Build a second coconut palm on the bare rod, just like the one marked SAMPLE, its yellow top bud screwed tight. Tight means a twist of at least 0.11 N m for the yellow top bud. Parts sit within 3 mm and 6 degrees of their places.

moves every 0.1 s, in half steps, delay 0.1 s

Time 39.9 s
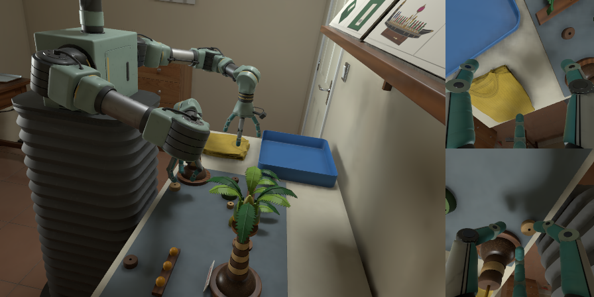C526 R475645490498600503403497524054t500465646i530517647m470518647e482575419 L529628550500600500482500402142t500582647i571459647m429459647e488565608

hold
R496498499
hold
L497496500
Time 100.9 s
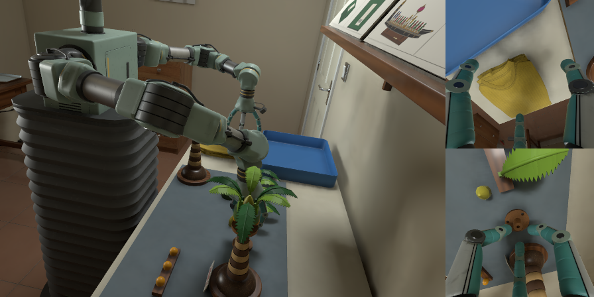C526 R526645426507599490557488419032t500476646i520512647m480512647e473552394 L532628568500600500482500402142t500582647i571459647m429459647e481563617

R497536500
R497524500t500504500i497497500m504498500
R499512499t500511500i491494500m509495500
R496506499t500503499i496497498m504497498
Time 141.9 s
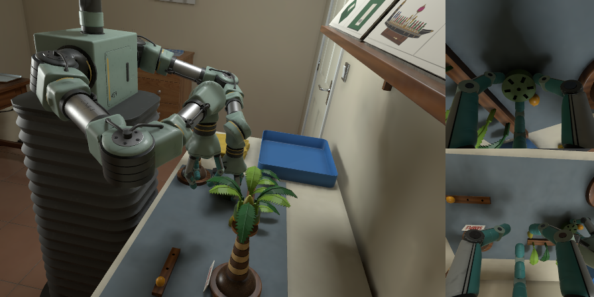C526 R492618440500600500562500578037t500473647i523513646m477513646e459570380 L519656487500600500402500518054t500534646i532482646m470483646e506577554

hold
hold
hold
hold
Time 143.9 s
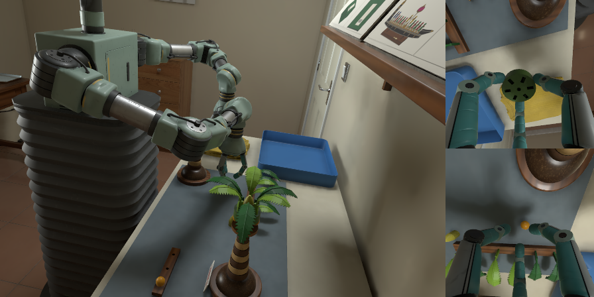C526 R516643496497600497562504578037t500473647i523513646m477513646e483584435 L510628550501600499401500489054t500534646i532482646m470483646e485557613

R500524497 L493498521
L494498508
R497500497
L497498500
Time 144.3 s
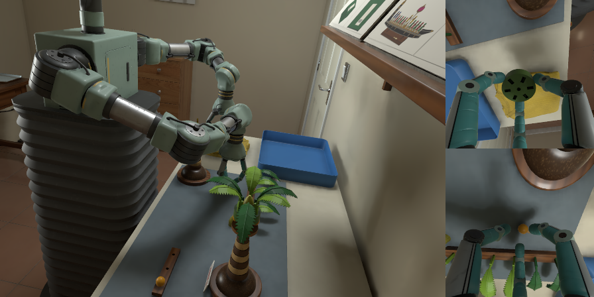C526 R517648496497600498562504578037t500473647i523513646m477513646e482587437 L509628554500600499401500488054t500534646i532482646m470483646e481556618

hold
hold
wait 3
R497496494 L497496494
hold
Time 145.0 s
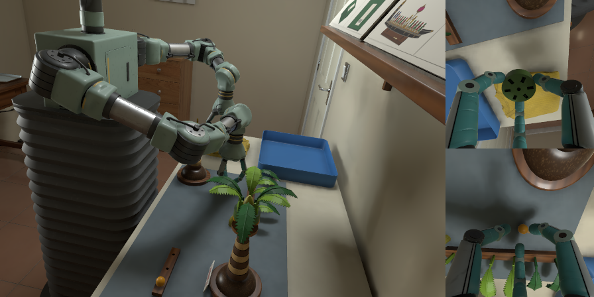C526 R517648496498600498562503578037t500473647i523513646m477513646e482587437 L509628554500600499401500488054t500534646i532482646m470483646e481556618

hold
hold
Li494502499
hold
hold
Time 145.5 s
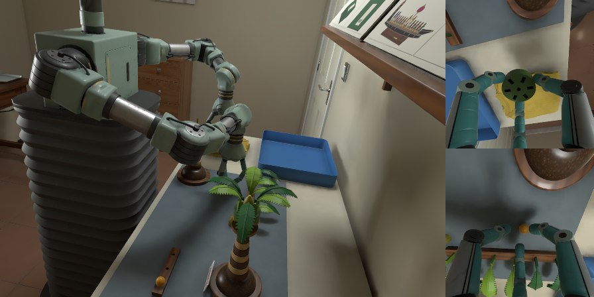C526 R517648496498600498562503578037t500473647i523513646m477513646e482587437 L509628554500600499401500488054t500534646i532482646m470483646e481556617

R497510497
R496526496
R494534497499498499500
R496532499
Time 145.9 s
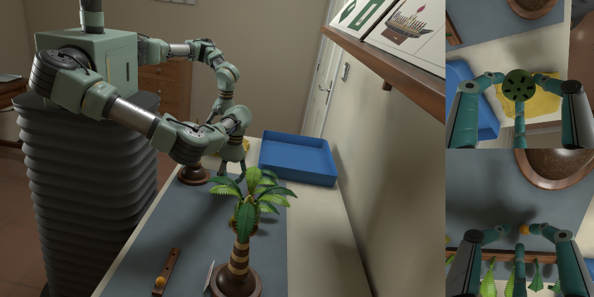C526 R517650495497600497562504578037t500473647i523513646m477513646e481589437 L509628554500600499401500488054t500534646i532481646m470483646e481556617

R496524499
R497518497
R497510497
Rt500503500i499499500m501499500
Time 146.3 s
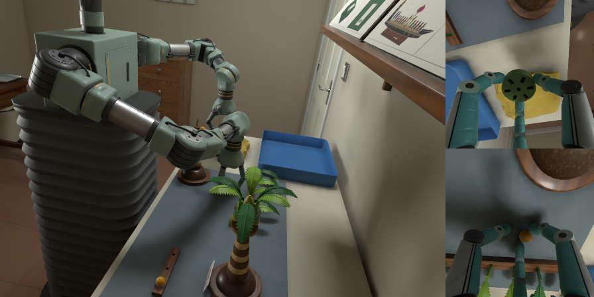C526 R516655495498600497561504579037t500473647i523513646m477513646e480592437 L509628554500600499401500488054t500534646i532481646m470483646e481556617

Rt500505500i496498500m503498500
Rt500505500
Rt500505500i496498500m504498500
Rt500504500i496498500m504498500
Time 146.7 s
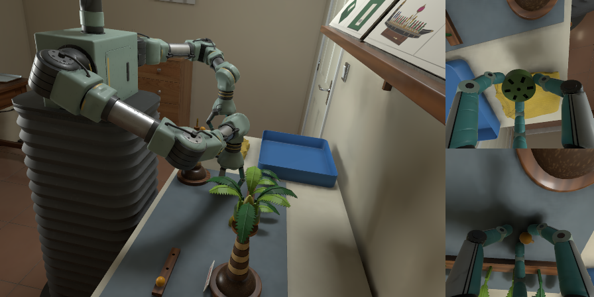C526 R516656495498600497562504579031t500478647i520512646m479512646e480592437 L509628554500600499401500488054t500534646i532481646m470483646e481556617

Ri496498500
Ri499499500m501499500
Rt500504498i495497498m505497498
hold
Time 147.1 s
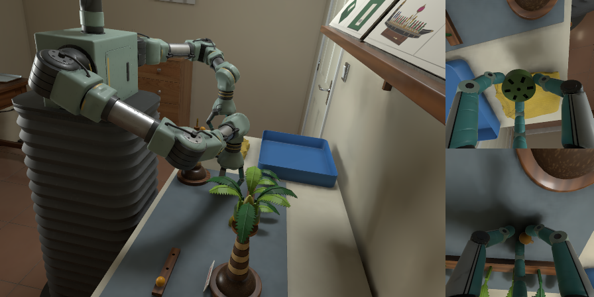C526 R516656495498600497562504579024t500482647i517510647m482510646e480592437 L509628554500600499401500488054t500534646i532481646m470483646e481556617

Rt500504499i495497498m505497498
hold
hold
Rt500496502i499501501m502501501
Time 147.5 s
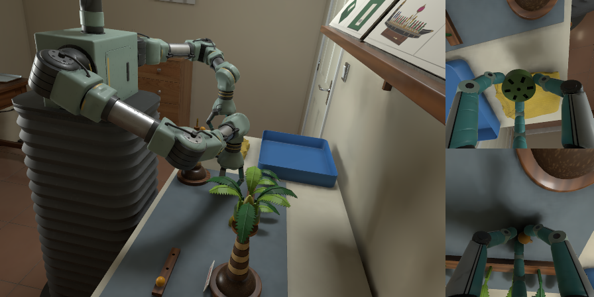C526 R516656495498600497562504579018t500486645i516508646m483508646e480592437 L509628554500600499401500488054t500534646i532481646m470483646e481556617

Rt500496501i499502501
Rm503502501
hold
hold
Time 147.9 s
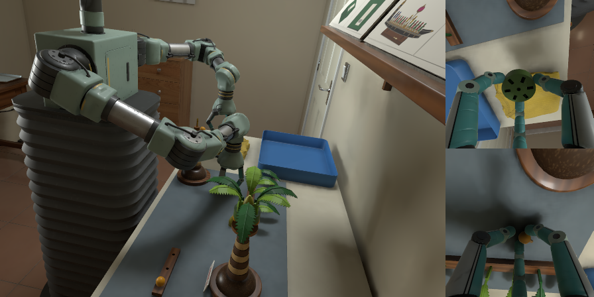C526 R516656495498600497562504579022t500482646i517509647m483509647e480592437 L509628554500600499401500488054t500534646i532481646m470483646e481556617

R497492500i497501499m503500499
R497486500
R497480500i497500499m504499498
R499478499
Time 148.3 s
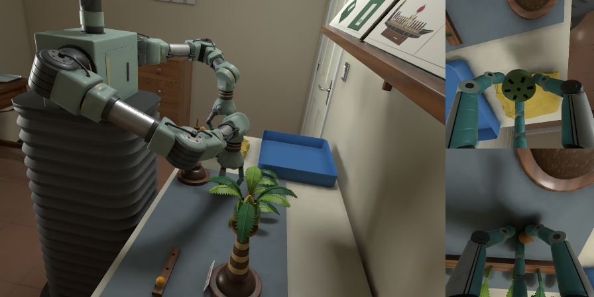C526 R516655495498600497561504579022t500482646i517510647m483510648e480592437 L509628554500600499401500488054t500534646i532481646m470483646e481556617

R497478497i496499499
R497478497
R497480497
R499482499i495499498
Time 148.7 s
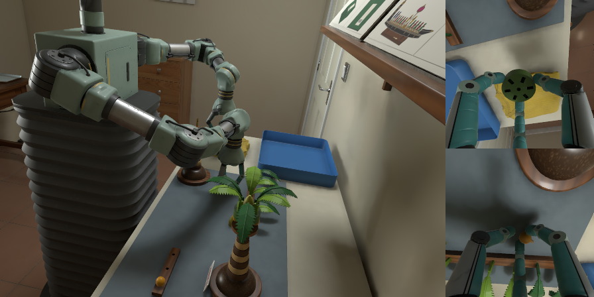C526 R516652495498600497561504579022t500482646i517510647m483510647e481590437 L509628554500600499401500488054t500534646i532481646m470483646e481556617

Rm504499498
R497492500
Ri495499498m505499498 Li494504498m504503499
hold
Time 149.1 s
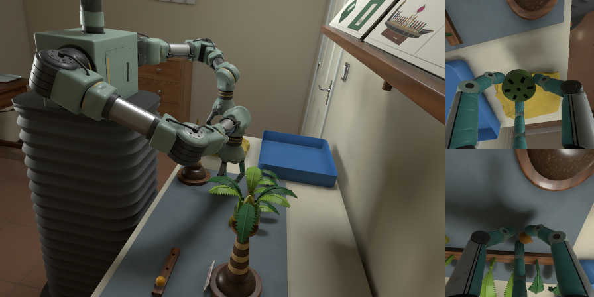C526 R516650495498600497562504579021t500482646i517510647m483509647e481588437 L509628554500600499401500488054t500534646i532481646m470483646e481556617

hold
R497496494506480497500i495499498
R496496493509460494500
R494494489511438492500i494498498
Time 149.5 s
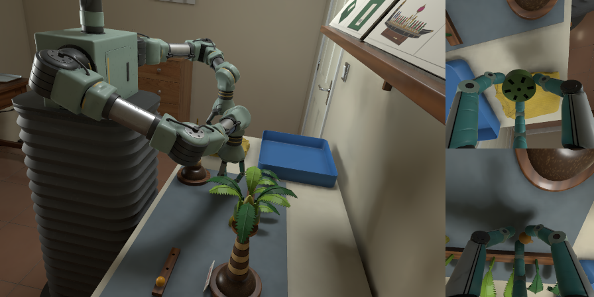C526 R516650495498600498559503580021t500482646i517510647m483509647e481588436 L509628554500600499401500488054t500534646i531482646m470483646e481556617

R494494489511426489500m506499498
R493492487511420486500
R494494489510418485500
R494494489509420483500
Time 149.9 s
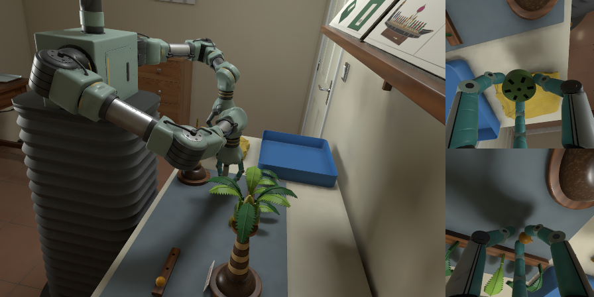C526 R516649494504600505521494598021t500482646i516509647m483509647e480588429 L509628554500600499401500488054t500534646i531482646m470483646e481556617

R494494489509420483500
R493494490507420479500m507499498
R492494489506420477500
R494494489505420476500i493500497
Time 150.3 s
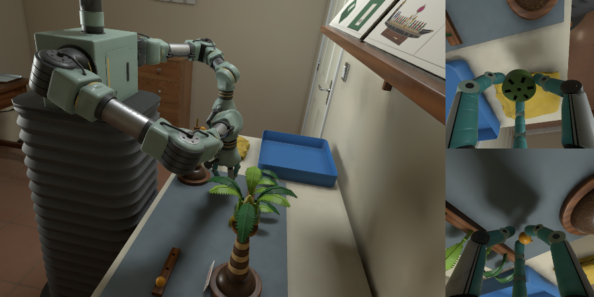C526 R516648492510598514471489595021t500482646i517509647m483509647e479586421 L509628554500600499401500488054t500534646i531482646m470483646e481556617

R494494489503420475500 Li495504499m505501499
R494494489502422473500
R494494489502422470500
R493494490500422469500
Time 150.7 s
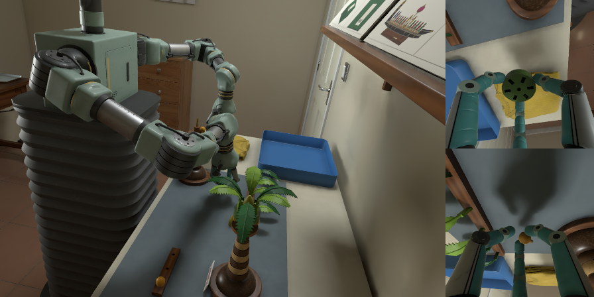C526 R515648491516596523428496570021t500482646i516509646m483509647e477585413 L509628554500600499401500488054t500534646i532482646m470483646e481556617

R494494491499424467500m508499498
R496494490496424465500
R494494489495426463500
R494494489493426462500
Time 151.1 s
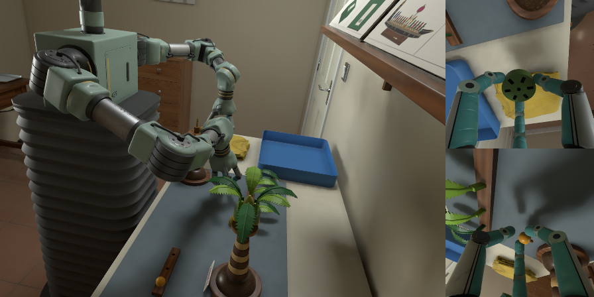C526 R515647490522592532405513529021t500482646i516509646m484509647e475583407 L509628554500600499401500488054t500534646i532482646m470482646e481556617

R494496489493428462500i492499498m508500497
R493496490493428459500
R494496489492430457500m508500496
R493494490489430455500
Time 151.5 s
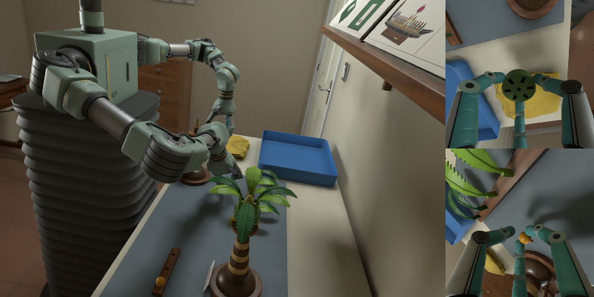C526 R515647488528588539408536485021t500482646i517509647m484509647e472580401 L509628554500600499401500488054t500534646i532482646m470482646e481556618

R494494489488432453500e492476474
R494494491488438456500i491499497m508499497
R494498491489446460500
R496508493492460472500
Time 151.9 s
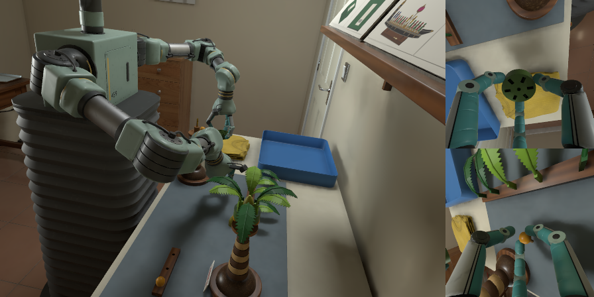C526 R514646487534582546436556448021t500482646i517509647m484510646e471577396 L509628554500600499401500488054t500534646i532482646m470482646e481556618

R494524494496476482500i491499496
R497532497497488491500 Li494502499m505503499
R496532499
R499518499
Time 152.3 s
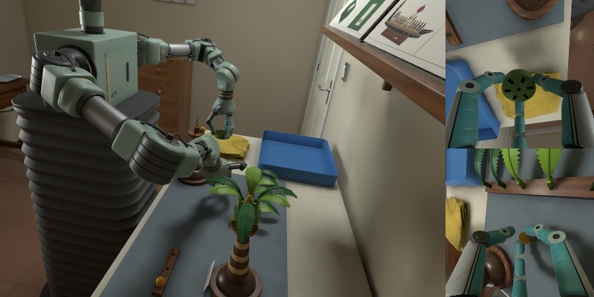C526 R514649486535579550455561435021t500482646i516509647m484510647e469578395 L509628554500600499401500488054t500534646i532482646m470482646e481556618

Rm508498497
R497500500i491499496
hold
Ri491499497
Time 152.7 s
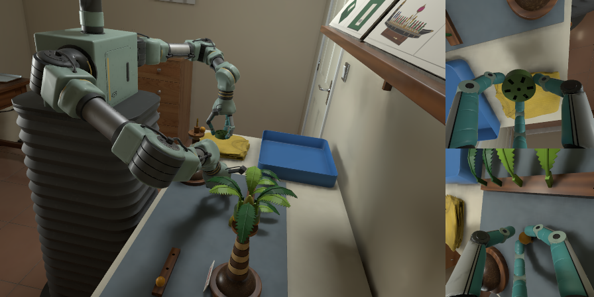C526 R514652486535579550456561434021t500482646i516509646m484509647e469580395 L509628554500600499401500488054t500534646i532481646m470483646e481556618

Rm509499497
Ri491500497
hold
hold
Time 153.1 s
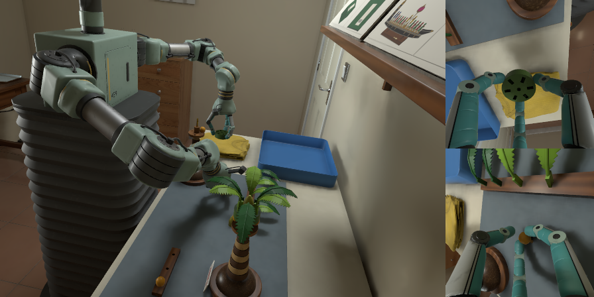C526 R514652486535579550456561434021t500482646i516509646m484509647e469580396 L509628554500600499401500488054t500534646i532481646m470483646e481556618

Ri490499497
R499502499501502499500
R499506499503502500500m510499497
R499510496
